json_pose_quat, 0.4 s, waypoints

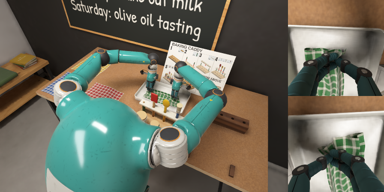R 571 -83 29, -3 0 -100, -100 -4 3, 0, tips 0 -16 142, 12 -6 143, -12 -7 143. L 565 91 30, -3 0 -100, 100 3 -3, 0, tips 0 7 145, 12 -3 146, -12 -3 146. Base. Camera -202 -295 828, 61 35 -71, 50 -87 0
{"right": {"position": [0.571, -0.083, 0.029], "rotation": [0.010, 0.722, -0.692, -0.012], "gripper": 0.000, "thumb": [0.000, -0.016, 0.142], "index": [0.012, -0.006, 0.143], "middle": [-0.012, -0.007, 0.143]}, "left": {"position": [0.565, 0.091, 0.030], "rotation": [0.012, -0.696, -0.718, 0.012], "gripper": 0.000, "thumb": [0.000, 0.007, 0.145], "index": [0.012, -0.003, 0.146], "middle": [-0.012, -0.003, 0.146]}, "base": [0.000, 0.000, 0.000]}

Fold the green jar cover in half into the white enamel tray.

{"right": {"position": [0.567, -0.083, 0.053], "rotation": [0.010, 0.721, -0.693, -0.011], "thumb": [0.000, 0.005, 0.132], "index": [0.012, -0.019, 0.134], "middle": [-0.012, -0.021, 0.134]}, "left": {"position": [0.563, 0.092, 0.053], "rotation": [0.015, -0.696, -0.718, 0.017], "thumb": [0.000, -0.020, 0.128], "index": [0.012, 0.018, 0.134], "middle": [-0.012, 0.019, 0.134]}}
